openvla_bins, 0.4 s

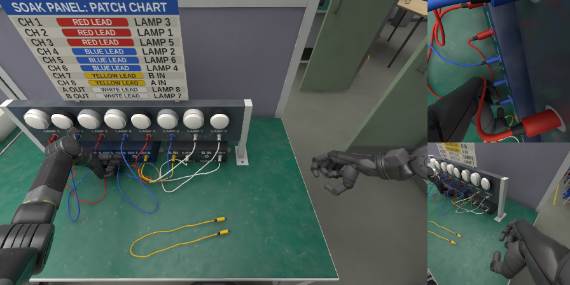R 280 108 524, -46 74 49, -31 -66 69, 13, tips 17 27 106, 17 67 108, 6 44 74, -10 40 66, -21 39 59. L -371 82 807, 79 1 61, 47 -65 -60, 11, tips 17 -29 107, 18 -65 107, 7 -44 73, -10 -40 63, -21 -40 57. Base. Head 0 47. Camera 1485, 0 -68 -73

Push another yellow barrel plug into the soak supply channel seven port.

127 128 127 128 128 128 34 128 128 128 128 128 128 128 128 128 128 128 128 128 128 128 131 142 67 128 125 158 35 128 127 127 128 129 128 128 128 129 128 127 129 128 128 130 128 128 128 128 128
